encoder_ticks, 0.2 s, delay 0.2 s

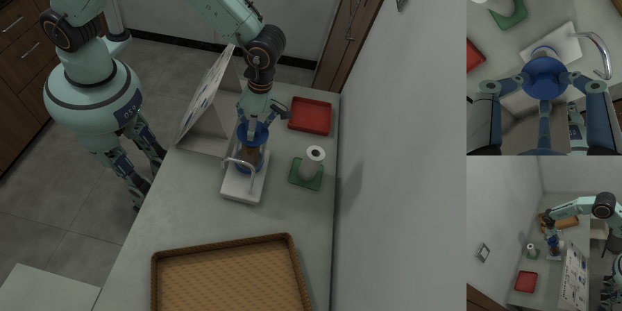R joints 1 36 82 0 58 138, 574 -13 223, 0 0 -100, -76 -65 0, 56, tips 0 -36 147, 31 18 147, -31 18 147. Torso joints 316. Base. Camera 712 -509 828, -21 52 -83, 91 41 3
2062,2452,2981,2047,2707,3622,56,0,-36,147,31,18,147,-31,18,147,316,0,0,2048

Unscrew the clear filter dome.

2062,2454,2981,2048,2708,3960,33,0,-27,147,24,13,147,-24,13,147,316,0,0,2048
